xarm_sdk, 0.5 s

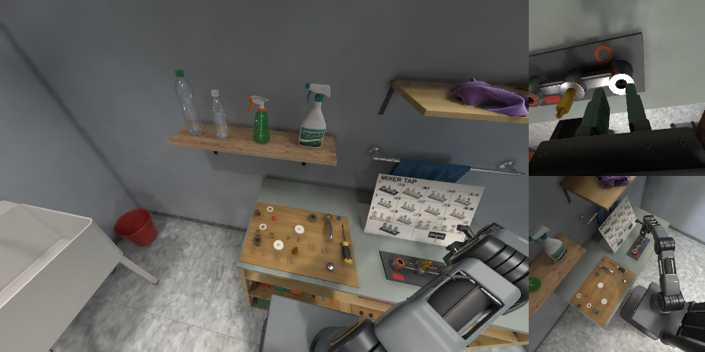R 442 -465 108, 0 0 -100, 0 -100 0, 24. Base. Camera 21 184 808, 72 16 -67, 21 -98 0
arm.set_servo_cartesian([442.1, -464.5, 108.3, -179.7, 0.2, 0.1])
arm.set_gripper_position(218)
base.move(0.0, 0.0, 0.0)

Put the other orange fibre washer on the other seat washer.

arm.set_servo_cartesian([475.4, -447.3, 78.5, -179.7, 0.2, 0.1])
arm.set_gripper_position(397)
